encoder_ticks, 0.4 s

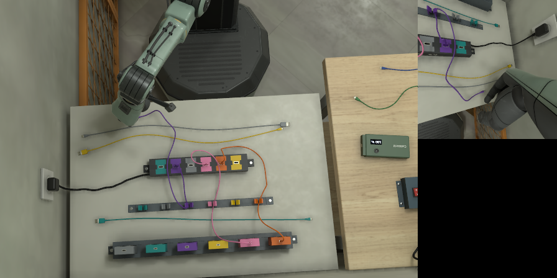R joints 26 16 101 -14 -113 10, 478 -223 957, -48 21 -85, 57 -66 -49, 12, tips 20 35 148, 21 78 150, 8 53 90, -13 48 80. Torso joints 761. Base. Camera 860 -53 2269, -20 1 -98, 5 100 0
2341,2232,3195,1891,767,2166,12,20,35,148,21,78,150,8,53,90,-13,48,80,761,0,0,2048

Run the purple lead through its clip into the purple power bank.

2357,2197,3218,1904,779,2175,11,20,35,148,21,78,150,8,53,90,-14,49,79,761,0,0,2048
